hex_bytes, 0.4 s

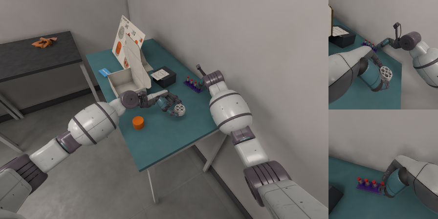R 228 625 764, -36 82 44, 78 1 63, 10, tips 21 37 153, 23 81 154, 9 54 93. L 69 586 525, 80 50 -33, -38 -1 -93, 32, tips 22 -22 153, 22 -92 154, 9 -56 78. Base. Head 7 48. Camera 677, 0 75 66, 100 0 0

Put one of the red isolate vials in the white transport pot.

800800800800800800EED7FF8377FF8057C9800800800800800800800800800800DC8800800800800800800800800800800800800800800
